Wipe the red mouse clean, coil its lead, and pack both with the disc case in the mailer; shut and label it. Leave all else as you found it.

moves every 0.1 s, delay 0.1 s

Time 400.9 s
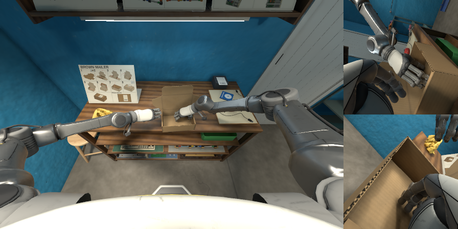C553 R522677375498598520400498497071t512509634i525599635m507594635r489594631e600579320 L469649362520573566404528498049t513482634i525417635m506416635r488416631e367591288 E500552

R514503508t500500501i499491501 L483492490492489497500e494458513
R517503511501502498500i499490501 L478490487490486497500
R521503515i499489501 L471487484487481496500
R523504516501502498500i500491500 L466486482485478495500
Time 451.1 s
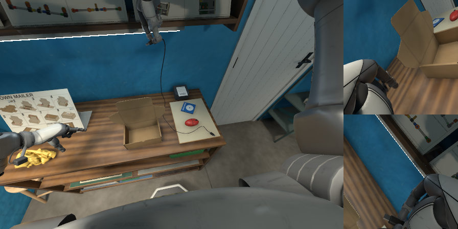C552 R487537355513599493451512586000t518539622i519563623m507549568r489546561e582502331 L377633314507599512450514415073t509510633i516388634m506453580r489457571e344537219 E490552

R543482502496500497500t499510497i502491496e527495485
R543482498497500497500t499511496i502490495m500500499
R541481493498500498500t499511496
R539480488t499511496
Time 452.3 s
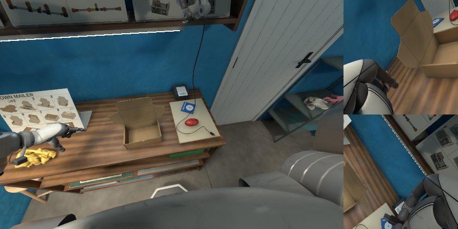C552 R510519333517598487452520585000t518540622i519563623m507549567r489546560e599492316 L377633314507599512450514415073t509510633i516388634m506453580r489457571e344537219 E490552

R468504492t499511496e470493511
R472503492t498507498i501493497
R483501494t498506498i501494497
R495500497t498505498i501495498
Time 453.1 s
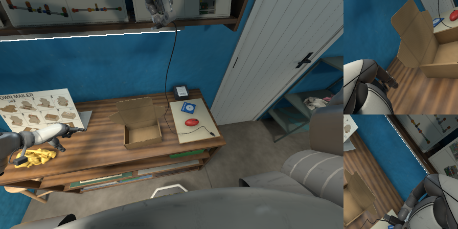C552 R494521329517598487452520585000t518539622i519563623m507549568r489546560e586487320 L377633314507599512450514415073t509510633i516388634m506453580r489457571e344537219 E490552

R501499498t498505499
Rt498505499
Rt498505498
R503499498t498505498
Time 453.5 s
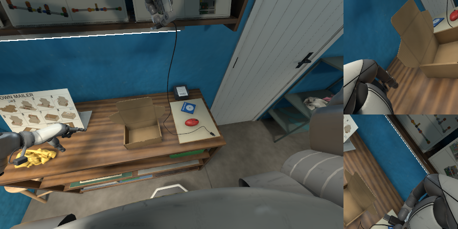C552 R494521329517598487452520585000t518539622i519563623m507549568r489546561e586487320 L377633314507599512450514415073t509510633i516388634m506453580r489457571e344537219 E490552

Rt498505498
Rt498505498
Rt498505498
Rt498505498
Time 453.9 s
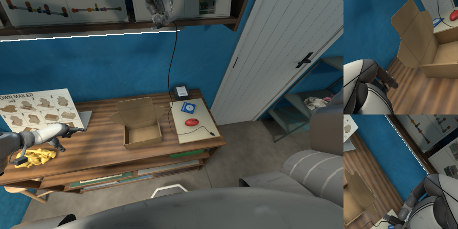C552 R494521329517598487451520585000t518539622i519563623m507549568r489546561e586487320 L377633314507599512450514415073t509510633i516388634m506453580r489457571e344537219 E490552

Rt498505498
Rt498505498
Rt498505498
Rt498505498
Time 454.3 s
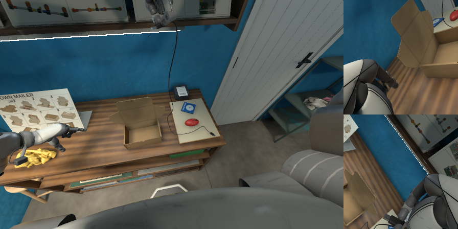C552 R494521329517598487451520585000t518539622i519563623m507549568r489546561e586487320 L377633314507599512450514415073t509510633i516388634m506453580r489457571e344537219 E490552

Rt498505499
Rt498505499
Rt498505498
Rt498505498
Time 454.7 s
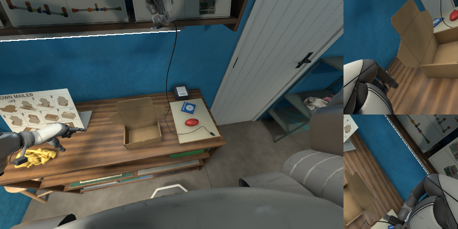C552 R494521329517598487451520585000t518539623i519563623m507549568r489546561e586487320 L377633314507599512450514415073t509510633i516388634m506453580r489457571e344537219 E490552

Rt498505498i500496499
Rt498505498
Rt498505498
Rt498505498i501496498
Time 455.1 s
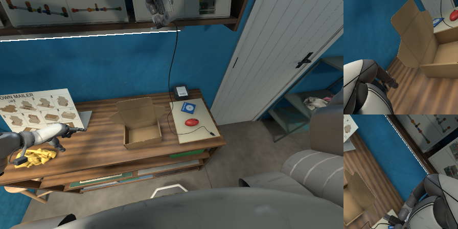C552 R494521329517598487451520585000t518539622i519563623m507549568r489546561e586487320 L377633314507599512450514415073t509510633i516388634m506453580r489457571e344537219 E490552

Rt498505498
Rt498505498
Rt498505498
Rt498505498
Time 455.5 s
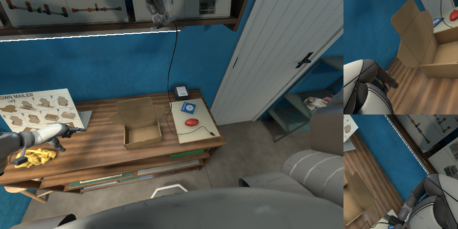C552 R494521329517598487451520585000t518540622i519563623m507549568r489546561e586487320 L377633314507599512450514415073t509510633i516388634m506453580r489457571e344537219 E490552

Rt498505498
Rt498505498
Rt498505498
Rt498505498
Rt498505498
Rt498505498
Rt498505498
Rt498505498
Rt498505498
R495499498500499500500t498505498
R481499498501498501500t498505498
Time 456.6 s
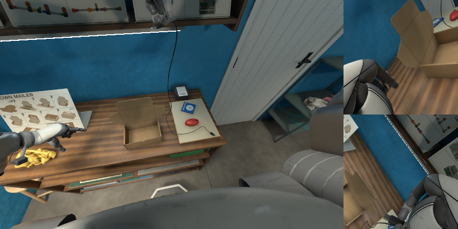C552 R494521329517598487451520585000t518540622i519563623m507549568r489546561e586487320 L377633314507599512450514415073t509510633i516388634m506453580r489457571e344537219 E490552

R468500497502496501500t498505498
R461500497502495500500t498505498i501495498
R459500497502495501500t498507498i501494498
R458501497502495501500t498508497i501493497r500500499
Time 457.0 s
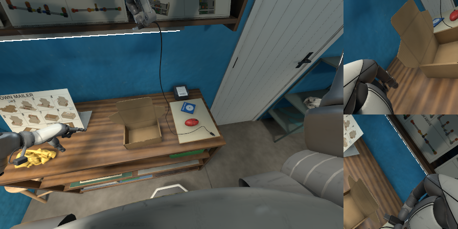C552 R482521329518598489447519583000t518540622i519563623m507549568r489546561e574486323 L377633314507599512450514415073t509510633i516388634m506453580r489457571e344537219 E490552

R459504499503495502500t499509497i501492497
R459509502503495502500t499510496i502491496m500500499
R460513504502495502500t499511496i502490495
R461517506502495502500t499511496e465509506
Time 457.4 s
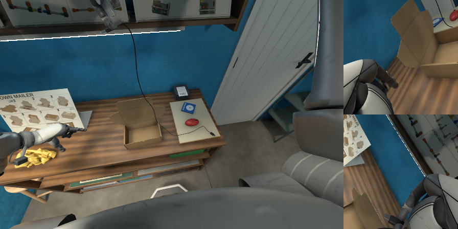C552 R464523329518598493441516579000t518540622i519563623m507549568r489546560e558486326 L378633314507599512450514415073t509510633i516388634m506453580r489457571e344537219 E490552

R464521509502495502500t499511496i501489495
R469525510503494502500t499511496
R475531512503494502500t499511496
R482535513502495502500t499511496
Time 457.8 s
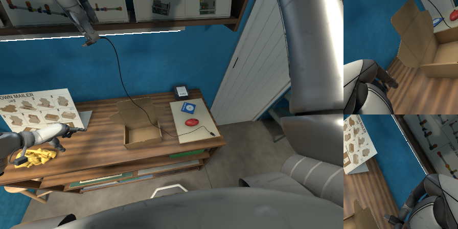C552 R447532333517598497435513574000t518540622i519563623m507549567r489546560e545491329 L378633314507599512450514415073t509510633i516388634m506453580r489457571e345537219 E490552

R487539514502495502500t499511496
R490541513502495502500t499511496
R492543511502495502500t499511496
R493543508503494502500t499511496e496528512
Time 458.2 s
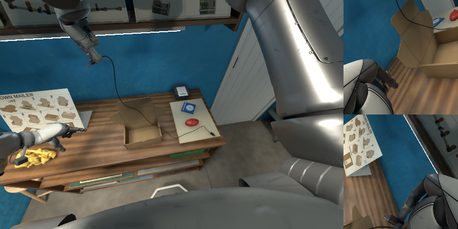C552 R440548340516599501429511570000t518540622i519563623m507549567r489546560e540502334 L378633314507599512450514415073t509510633i516388634m506453580r489457571e345537219 E490552

R492543505503494502500t499511496e496526510
R492542503502494502500t499511496e494527509
R489539498501491500500t499511496e490526507
R484534491501487498500t499511495
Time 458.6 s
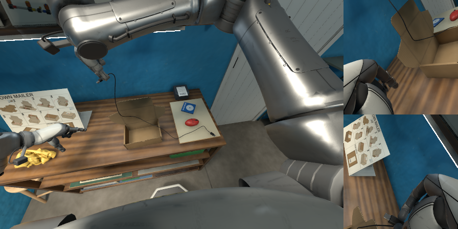C552 R436566343514599506423507564000t518541622i519563623m507549567r489546560e538512338 L378633314507599512450514415073t509510633i516388634m506453580r489457571e345537219 E490552

R481530485502485497500t499511495
R482529482502484497500t499511496
R485529480503483496500t498511496
R488529479503483496500t498511496
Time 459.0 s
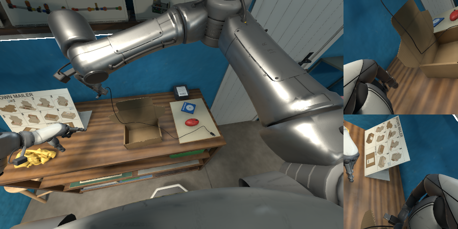C552 R428580338517598511412510546000t518541622i519563623m507549567r489546560e530521339 L378633314507599512450514415073t509510633i516388634m506453580r489457571e345537218 E490552

R492524483502486497500t498511496
R497512491501492499500t498511496
Rt498511495
Rt498511495
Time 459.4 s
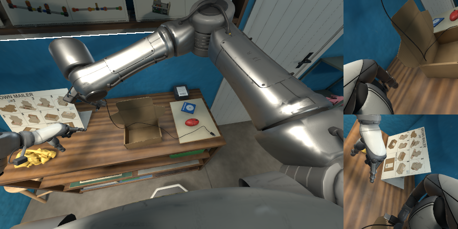C552 R424590332519597518405514528000t518541622i519563623m507549567r489546560e524526339 L378633314507599512450514415073t509510633i516388634m506453580r489457571e345537219 E490552

Rt498511495
Rt498511496
Rt498511496i502489494
Rt498511496
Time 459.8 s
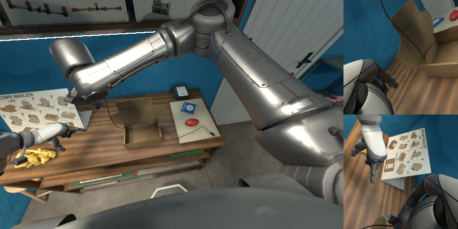C552 R423590332519597518405513528000t518541622i519563623m507549567r489546560e524526339 L378633314507599512450514415073t509510633i516388634m506453580r489457571e345537219 E490552

R501499499t498511496
Rt498511496
Rt498511496
Rt498511496
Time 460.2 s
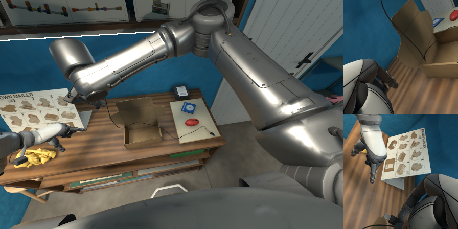C552 R423590332519597518405513528000t518540622i519563623m507549567r489546560e524526339 L378633314507599512450514415073t509510633i516388634m506453580r489457571e345537219 E490552

Rt498511496
Rt498511496
Rt498511496
Rt498511496
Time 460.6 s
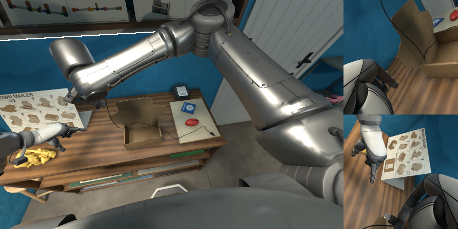C552 R423590332519597518405513528000t518540622i519563623m507549567r489546560e524526339 L378633314507599512450514415073t509510633i516388634m506453580r489457571e345537219 E490552

Rt498511496
Rt498511496
Rt498511496i502489495
Rt498511495
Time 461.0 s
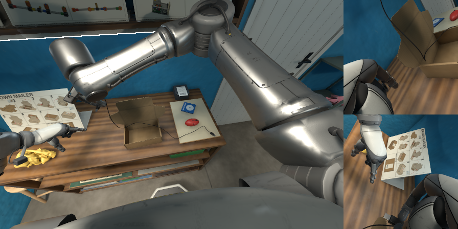C552 R423590332519597518405513528000t518540622i519563623m507549567r489546560e524526339 L378633314507599512450514415073t509510633i516388634m506453580r489457571e345537219 E490552

Rt498511495
Rt498511496
Rt498511496
Rt498511496
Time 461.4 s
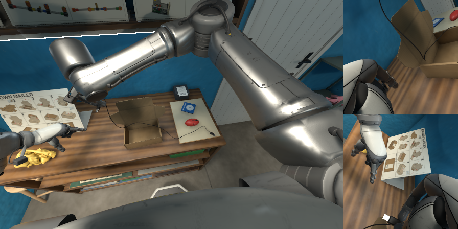C552 R423590332519597518405513528000t518540622i519563623m507549567r489546560e524526339 L378633314507599512450514415073t509510633i516388634m506453580r489457571e345537219 E490552

Rt498511495
Rt498511495
Rt498511495
Rt498511495
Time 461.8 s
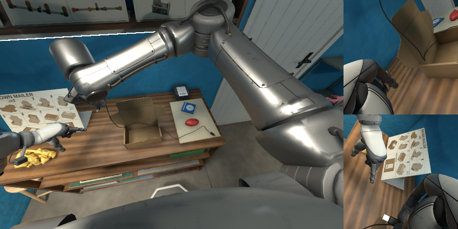C552 R423590332519597518405513528000t518540622i519563623m507549567r489546560e524526339 L378633314507599512450514415073t509510633i516388634m506453580r489457571e345537219 E490552

Rt498511495
Rt498511495
Rt498512495
Rt498512495
Rt498511495
Rt498511495
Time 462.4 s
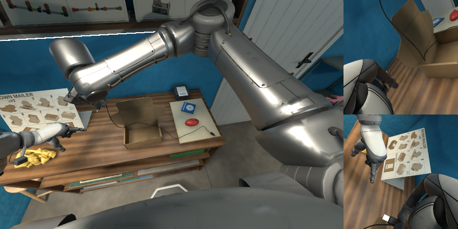C552 R423590332519597518405513528000t518540622i519563623m507549567r489546560e524526339 L378633314507599512450514415073t509510633i516388634m506453580r489457571e345537219 E490552

Rt498511495
Rt498512495
Rt498512495
Rt498511495
Rt498511495
Rt498511495
Rt498511495
Rt498512495
Rt498512495
Rt498511495
Rt498511495
Rt498511495
Rt498511495
Rt498511495
Rt498511495
Rt497512495
Rt497512495
Rt497511495
Rt497511495
Rt497511495
R505499498500499500500t497511495
R514498496501495499500t497511495
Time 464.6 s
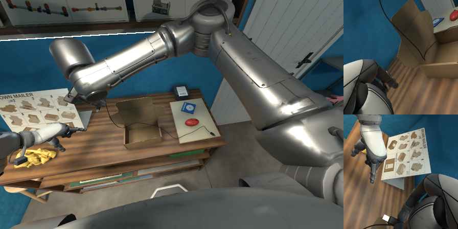C552 R423590332519597518405513528000t518540622i519563623m507549567r489546560e524526339 L378633314507599512450514415073t509510633i516388634m506453580r489457571e345537219 E490552

R523497494501490498500t497511495e517493504
R528498492501488497500t497511495
R529500492502488497500t497511495
R528505491501488497500t497512495
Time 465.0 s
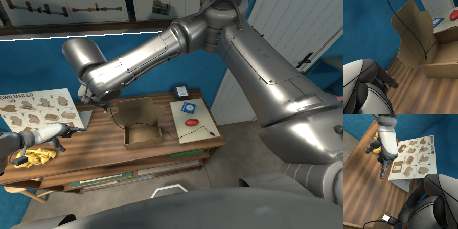C552 R433590330519596522402516515000t518540622i519563623m507549567r489546560e531524341 L378633314507599512450514415073t509510633i516388634m506453580r489457571e345537219 E490552

R528510490500487497500t497512495
R527515489500488497500t497511495i502489494
R525517490500489497500t497511495
R524521491499489497500t497511495
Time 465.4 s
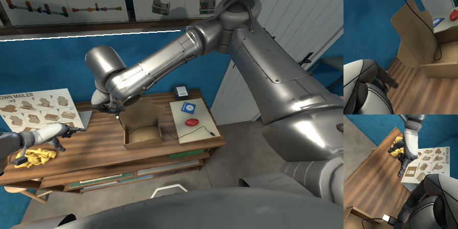C552 R443595326518595527402519497000t518540622i519563623m507549567r489546560e541525343 L378633314507599512450514415073t509510633i516388634m506453580r489457571e345537219 E490552

R522523492499490497500t497512495
R520525494499490498500t497512495
R519526495499490498500t497512495
R519526496499491497500t497512495
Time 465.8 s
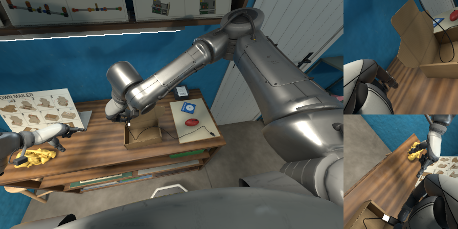C552 R452605323517594529404523481000t518540622i519563623m507549567r489546560e548531345 L378633314507599512450514415073t509510633i516388634m506453580r489457571e345537219 E490552

R518525498500492497500t497512495e509510502
R517524499500492498500t497512495
R516523500499493498500t497512495
R515523501499493498500t497512495
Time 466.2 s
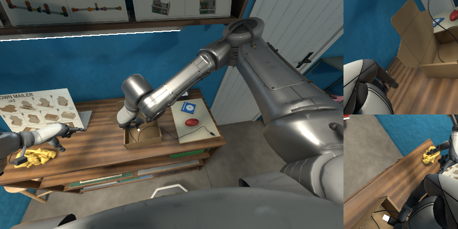C552 R459616323516594530408526470000t518540622i519563623m507549567r489546560e552537346 L378633314507599512450514415073t509510633i516388634m506453580r489457571e345537219 E490552

R513520502500494498500t497512495
R508511500500496499500t497512495
Rt497512495
Rt497512495
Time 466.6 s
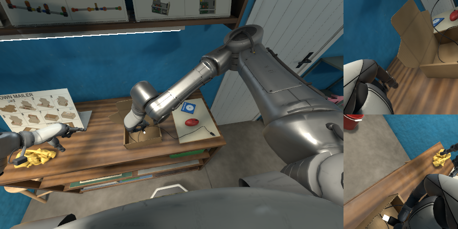C552 R463623324516594531411528463000t518540622i519563623m507549567r489546560e555541346 L378633314507599512450514415073t509510633i516388634m506453580r489457571e344537218 E490552

Rt497512495
Rt497512495
Rt497511495
Rt497511495
Rt497512495
Rt497512495
Rt497512495
Rt497512495
Rt497512495
Rt497512495
Rt497512495
Rt497512495
Rt497511495
Rt497511495
Rt497512495
Rt497512495
Rt497512495
Rt497512495
Rt497512495
Rt497511495
Rt497511495
Rt497512495
Rt497512495
Rt497512495
Rt497512495
Rt497512495
Rt497511495
Rt497511495
Rt497512495
Rt497512495
Rt496512496
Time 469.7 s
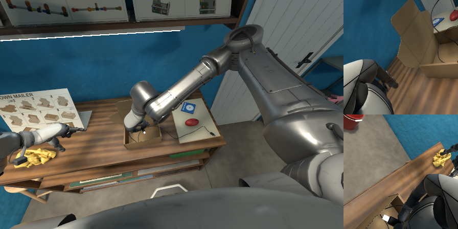C552 R463623324516594531411528463000t518540622i519562623m507549567r489546560e555541346 L378633314507599512450514415073t509510633i516388634m506453580r489457571e344537219 E490552

Rt496512496
Rt496512495
Rt496512495
Rt497512495
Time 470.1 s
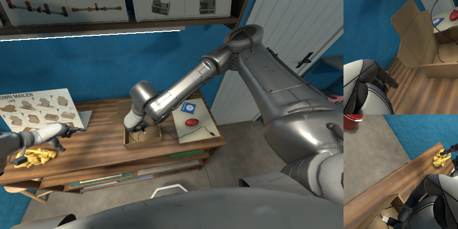C552 R463623324516594531411528463000t518540623i519562623m507549567r489546560e555541346 L378633314507599512450514415073t509510633i516388634m506453580r489457571e344537219 E490552

Rt497512495
Rt497512495
Rt497512494i502490495
Rt497512494
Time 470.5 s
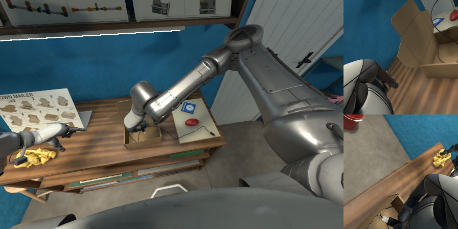C552 R463623324516594531411528463000t518540623i519562623m507549567r489546560e555541346 L378633314507599512450514415073t509510633i516388634m506453580r489457571e344537219 E490552

Rt497512494
Rt497512495
Rt497512495
Rt497512495
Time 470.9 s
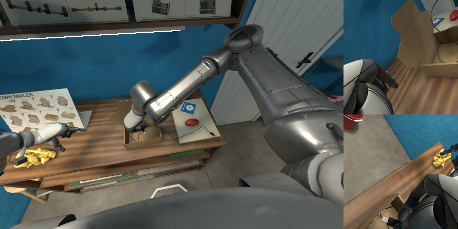C552 R463623324516594531411528463000t518540623i519562623m507549567r489546560e555541346 L378633314507599512450514415073t509510633i516388634m506453580r489457571e344537219 E490552

Rt497512495
Rt497512495
Rt497512495
Rt497512495
Rt497512495
Rt497512494
Rt497512494
Rt497512494
Rt497512495
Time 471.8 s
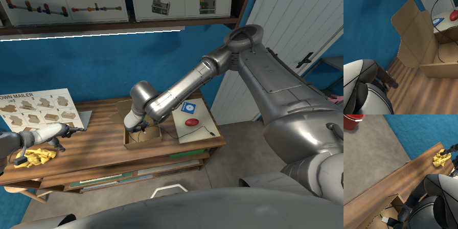C552 R463623324516594531411528463000t518540623i519562623m507549567r489546560e555541346 L378633314507599512450514415073t509510633i516388634m506453580r489457571e344537219 E490552

Rt496511496i501492497
Rt498507497i501496498
Rt498506498i501497499
Rt498506497m500500501
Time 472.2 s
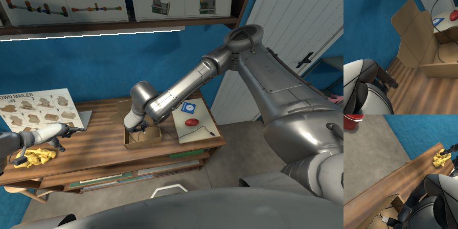C552 R463623324516594531411528463000t518540623i519562623m507549567r489546560e555541346 L378633314507599512450514415073t509510633i516388634m506453580r489457571e344537219 E490552

Rt498505498r500500501
Rt498505498
Rt498505498
Rt498505498
